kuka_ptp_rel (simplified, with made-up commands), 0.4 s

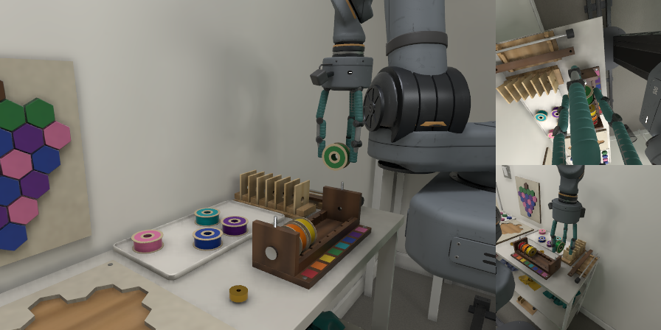R joints -43 91 6 117 -18 65 -6, 364 -105 159, 1 0 -100, -86 -50 0, 67. Torso joints 737. Base. Camera 53 609 308, 61 -76 -23, -78 -63 0

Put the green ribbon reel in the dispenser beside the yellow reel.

PTP_REL {A1 -11.66, A2 -1.96, A3 -5.80, A4 11.85, A5 2.61, A6 -7.16, A7 15.63}
GRIP(63.4)
